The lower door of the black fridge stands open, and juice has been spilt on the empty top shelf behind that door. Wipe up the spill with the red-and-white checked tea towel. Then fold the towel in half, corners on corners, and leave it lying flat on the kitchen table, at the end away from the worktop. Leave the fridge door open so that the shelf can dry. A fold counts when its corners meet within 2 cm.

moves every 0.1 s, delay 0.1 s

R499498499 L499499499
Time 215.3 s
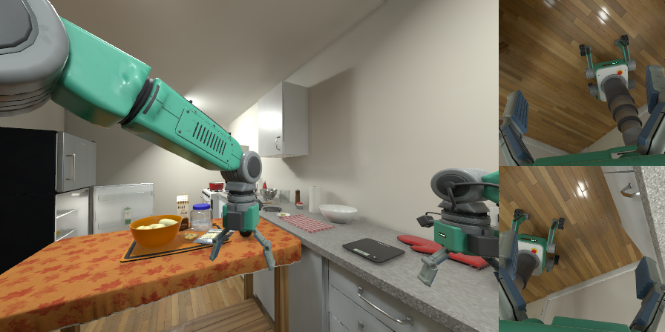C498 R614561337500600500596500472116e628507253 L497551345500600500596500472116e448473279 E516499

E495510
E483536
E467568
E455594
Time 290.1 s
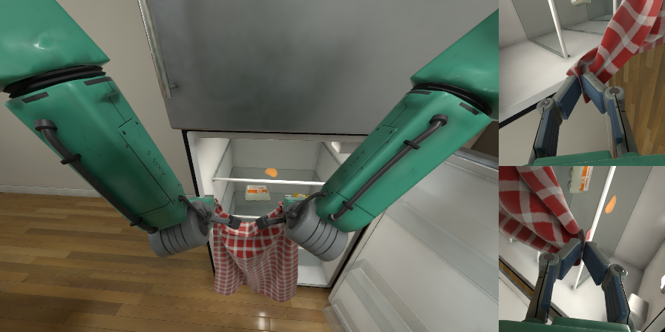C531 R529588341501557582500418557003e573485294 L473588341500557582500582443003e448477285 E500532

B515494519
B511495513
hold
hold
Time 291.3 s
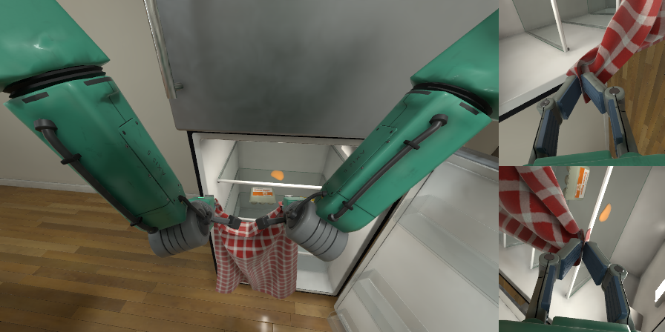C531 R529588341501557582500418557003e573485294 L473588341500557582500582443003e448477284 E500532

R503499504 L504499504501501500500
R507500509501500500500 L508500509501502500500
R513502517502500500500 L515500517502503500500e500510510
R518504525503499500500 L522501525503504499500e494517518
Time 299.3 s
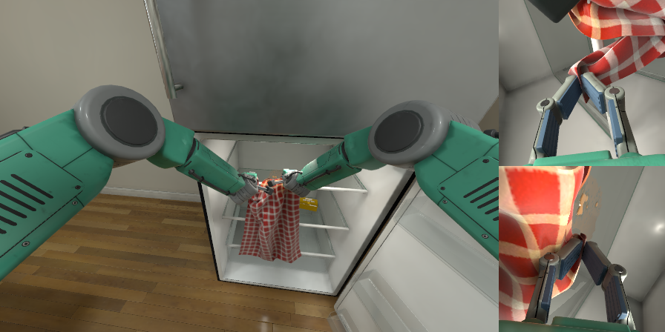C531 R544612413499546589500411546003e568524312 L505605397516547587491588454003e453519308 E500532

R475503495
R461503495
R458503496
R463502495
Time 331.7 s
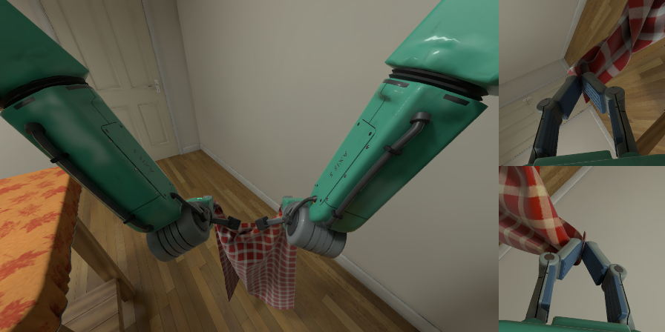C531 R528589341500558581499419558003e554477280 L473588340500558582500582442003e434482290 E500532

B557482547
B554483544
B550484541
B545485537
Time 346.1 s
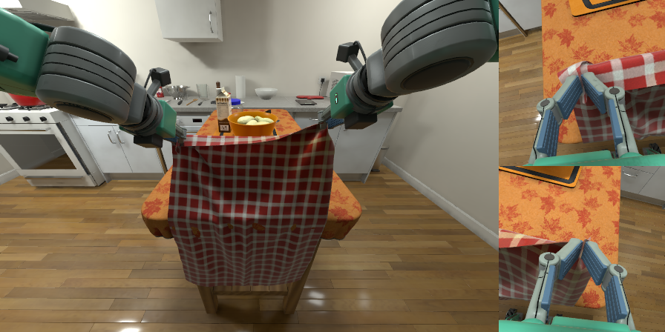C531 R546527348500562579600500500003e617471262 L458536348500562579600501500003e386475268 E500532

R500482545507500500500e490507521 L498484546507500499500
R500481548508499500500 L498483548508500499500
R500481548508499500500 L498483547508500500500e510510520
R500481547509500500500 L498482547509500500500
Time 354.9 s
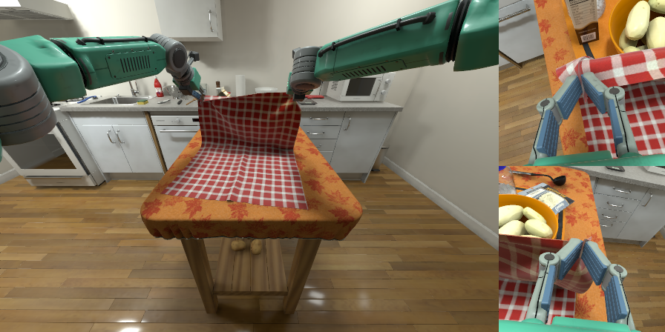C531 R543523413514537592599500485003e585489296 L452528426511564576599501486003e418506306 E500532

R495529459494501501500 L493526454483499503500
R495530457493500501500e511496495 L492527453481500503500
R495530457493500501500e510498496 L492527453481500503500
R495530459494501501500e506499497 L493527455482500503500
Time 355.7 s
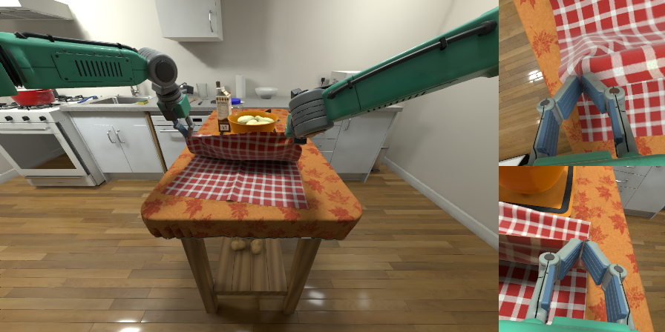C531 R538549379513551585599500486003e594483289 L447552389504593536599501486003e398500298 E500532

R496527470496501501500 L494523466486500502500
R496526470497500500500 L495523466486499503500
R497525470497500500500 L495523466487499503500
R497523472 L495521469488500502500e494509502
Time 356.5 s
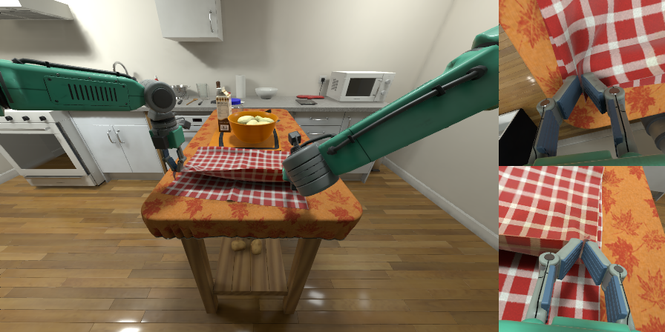C531 R535570356513557581599499485003e591485292 L443571364500600502599500486003e391504297 E500532

R501500496
hold
hold
R500500499 L500501498500499504500
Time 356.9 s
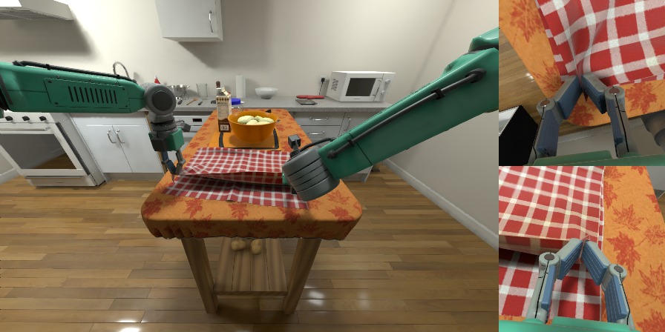C531 R534570355513557581599499485003e591486292 L443572363499600500599501485003e391504297 E500532

R499501497501500500500 L500503497501499508500
R499503496502500500500 L500506495502500512500
R498504495502500500500 L499508494503500515500
R497504494502500500500 L499509494502500517500
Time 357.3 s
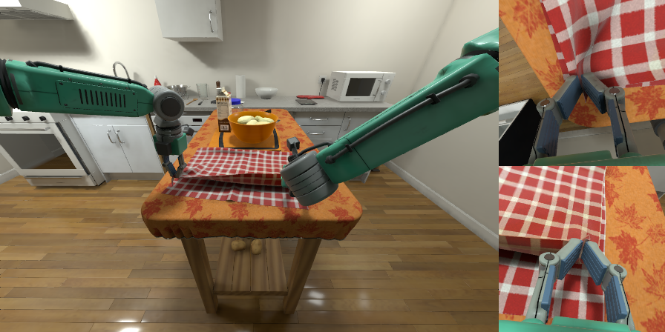C531 R534572354513556582599500485003e590486293 L442575362486599502598514486003e394502298 E500532

R497504494503499500500 L500508494502500516500e523498508
R498504495 L501508494502500512500
R499504495502500500500 L501508494501500506500
R501503495503500500500 L501507495500500499500
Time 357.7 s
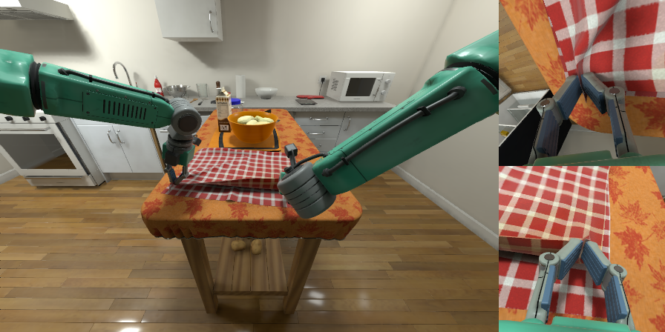C531 R532574352512553584599500486003e587487295 L442579360467594505593534487003e403500300 E500532

R503502496503500500500 L501507496499500493500
R503502496 L501506497498500489500
R503501497501501500500 L501504497498500488500
R503500497 L501503498498500486500
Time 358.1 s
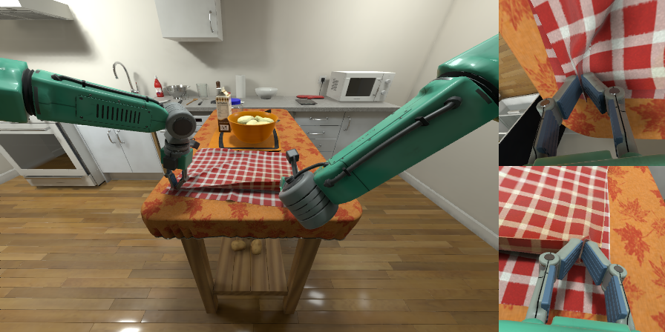C531 R533576351512551585599501486003e586489296 L443582359477597503596523486003e399502300 E500532

R503500497 L500502499498500485500
L499501499499500487500e480515497
R501499498 L499500499499500491500
L500499499499500495500
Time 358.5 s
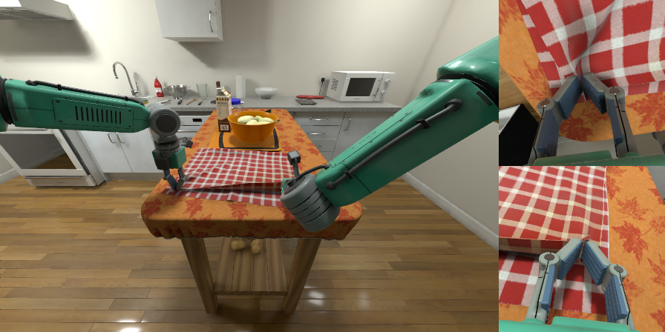C531 R534576350512550586599500485003e586489296 L443583358497600501599503486003e390506297 E500532

L501499499
R502499499
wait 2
L501500499
L501501499
L500502499
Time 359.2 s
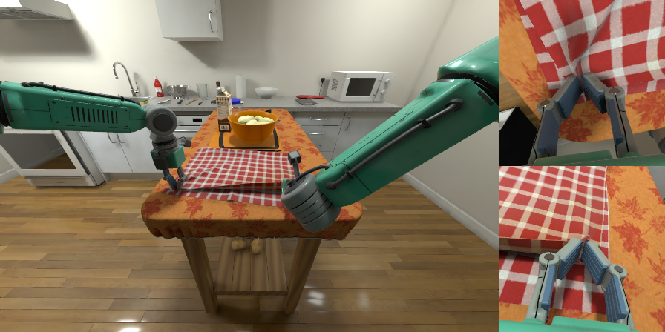C531 R534576350512550586599500485003e587489296 L443584359500600500599500486003e388507297 E500532

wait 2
L501503499
L501503498
L500503497
L500503494500499500500
L500502492499498500500
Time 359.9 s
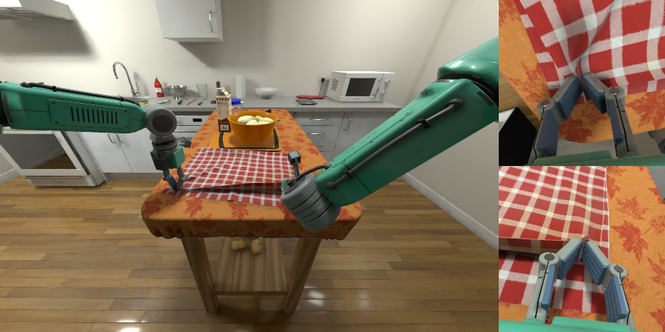C531 R534576350512550586599500485003e587489296 L443584359500600500599500486003e388507297 E500532

L500502490499498501500
L500502490499498501500
L500502491
L500503493499499500500
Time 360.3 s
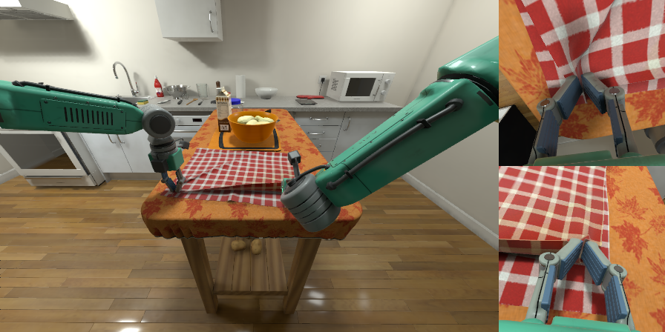C531 R534576350513550586599500485003e586489296 L443584355499600500599501489003e387506296 E500532

hold
hold
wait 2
R501499497 L500502497500500500513
R502499496
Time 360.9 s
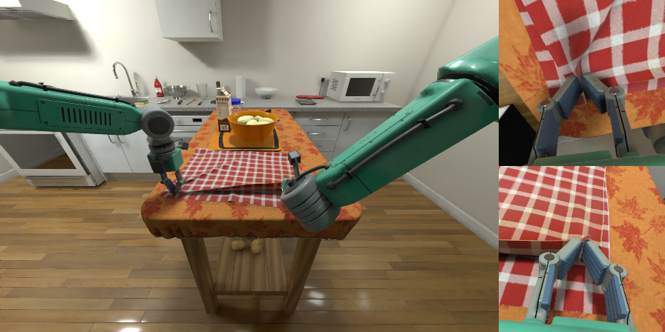C531 R534576350513550586599500485003e586489296 L442584355500600500600500490003e386506295 E500532

R503498496500500500512 L499503497499500501519
R504498497 L498501498
R505499497500500500522 L497502499500501500505
R505499497 L495502499
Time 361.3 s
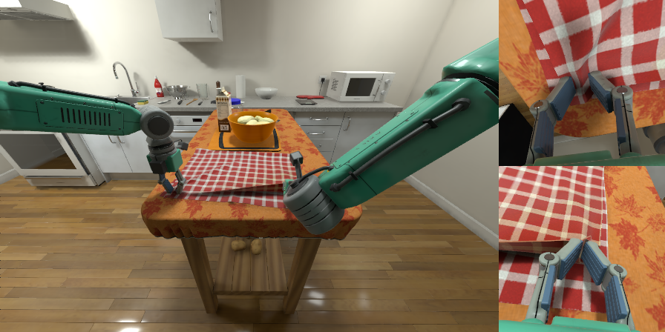C531 R535576349512550586599500485003e587488296 L442584354500600500600500490021e386506295 E500532

R504498498500500500525 L495502499500500500503
R504499498 L494502499
R504499497499500500500 L494502499
R502498493497499500500
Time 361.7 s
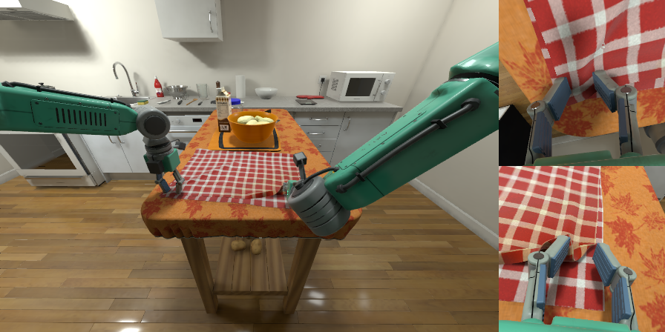C531 R537576348512551585599500485030e589488295 L440584354500600500599500490031e384506294 E500532

R499497489495499500500 L497503499
R499496487494499501500 L498502499
R499496486492499501500 L498500499
R499494487489499501500 L498496499
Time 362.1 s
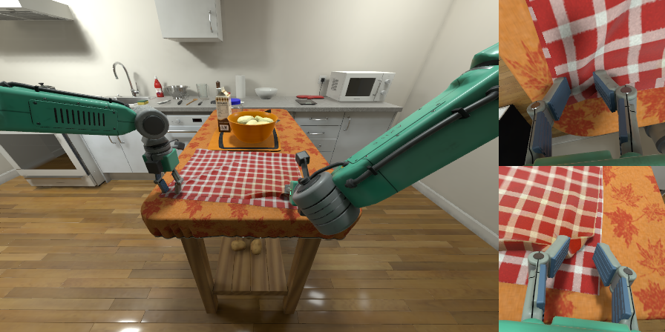C531 R537575344510557581599500487030e591486293 L439584355501600500599499490031e384506294 E500532

R500492489486500501500e516493490 L499491499500500501500
R500491489485500502500 L500486499
R501490489484500502505 L501484499500500500504
R502489492483500502500 L501483499
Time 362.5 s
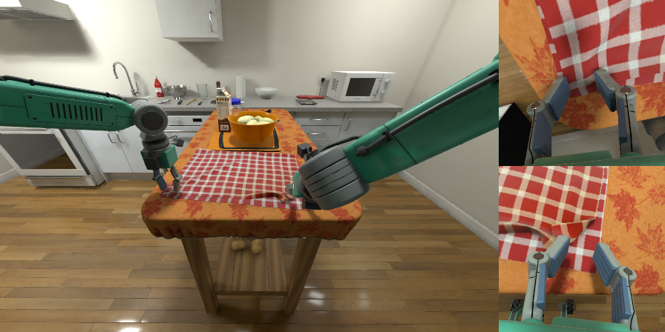C531 R537573339509573568599499487030e598483288 L439580354500600500599500490031e384505293 E500532

R502488497483500503510 L500481499500500500509e501497499
R503488502482500503500 L500479499e501497499
R504487506482500502515 L500479499500500501513e502495498
R504486507482500502500 L499478499e502494498
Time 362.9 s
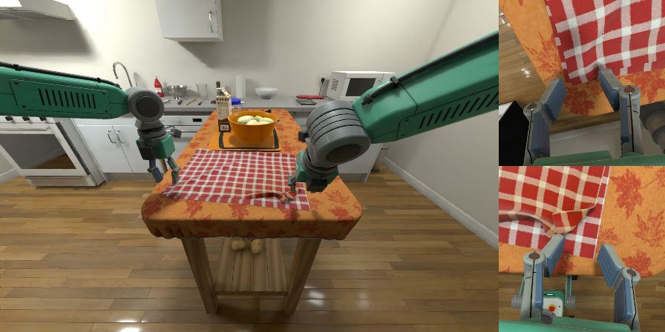C531 R538568339506589546599500487044e604482284 L439572354500600500599500490044e384502292 E500532

R504487506482500502500 L500478499
R503489505486500502500 L500482499
R502492503490500501500 L500487499
R501495501495500501500 L500492499
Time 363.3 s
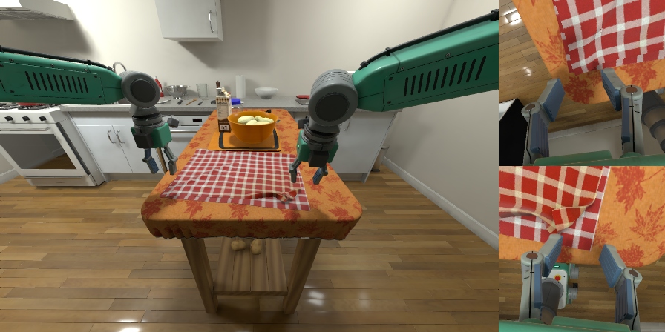C531 R539563341503597524599500488045e607486287 L438565354499600500599501490045e384499290 E500532

hold
hold
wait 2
R501499500
hold
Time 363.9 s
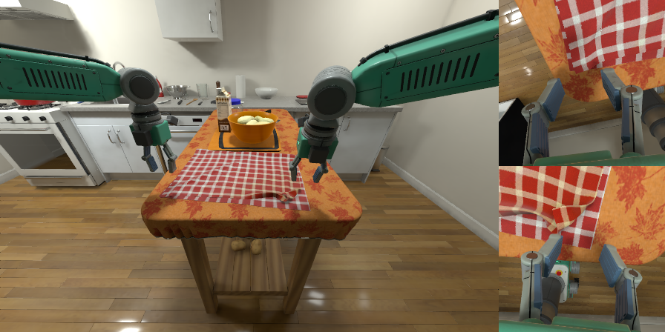C531 R539563342503598521599500488045e607487287 L438564354499600500599501490045e384498290 E500532

R501498500
hold
hold
hold
R498502502499496500488
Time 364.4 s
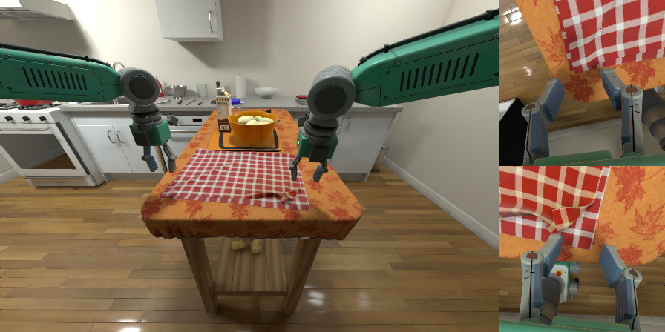C531 R539562342503598521599500488045e607487287 L438564354499600500599501490045e384498290 E500532

R494505506497491499476
R488509511495484498500e489517518
R483512515494478499460e486523523
R482514517494475499460e482525524
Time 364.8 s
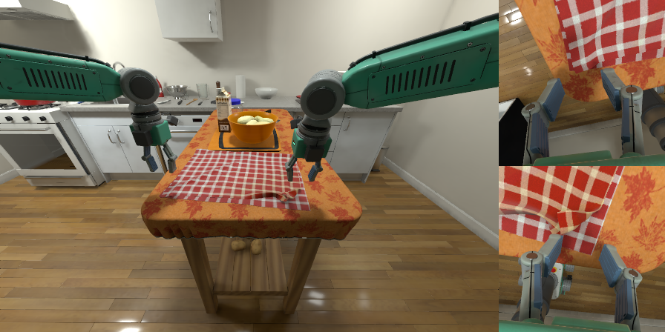C531 R536565345502599517600498502045e604490292 L438564354499600500599501490045e384498290 E500532

R481515518494473498462e478526524
R481515518493473498500
R481515517494475499500
R484515515495479499500
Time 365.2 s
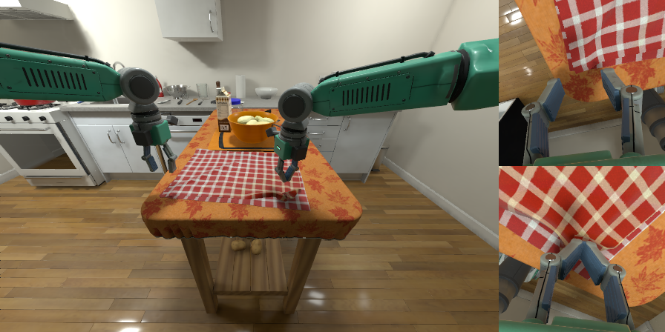C531 R527572353500600506591498541000e595501301 L438564354499600500599501490045e384498290 E500532

R489515511497485499500
R493515507499492500500
R496514504500497500500
R499509502e495511505
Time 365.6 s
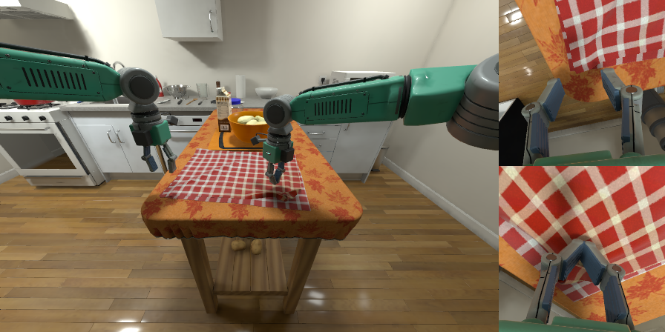C531 R522579359500600499579500561000e587509307 L438564354499600500599501490045e384498289 E500532

R500506501
hold
hold
hold
